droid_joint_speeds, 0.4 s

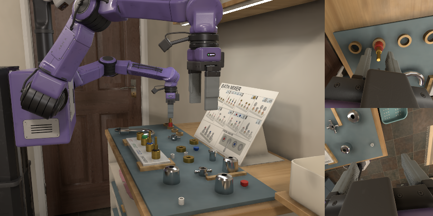R joints 152 1 -46 78 50 -98 -16, 466 -504 291, 0 0 -100, 0 -100 0, 94. L joints 113 43 56 72 -40 -95 35, 602 332 88, -1 0 -100, -27 -96 0, 34. Torso joints 722. Base. Camera 226 -1140 395, 22 96 -17, 98 -22 -1

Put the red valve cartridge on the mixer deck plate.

[0.00, 0.00, 0.00, -0.01, 0.00, -0.01, 0.00, 0.00, -0.10, 0.01, 0.04, -0.01, -0.08, 0.07, -0.02, 0.64, -0.003, 0.000, 0.000, 0.000]
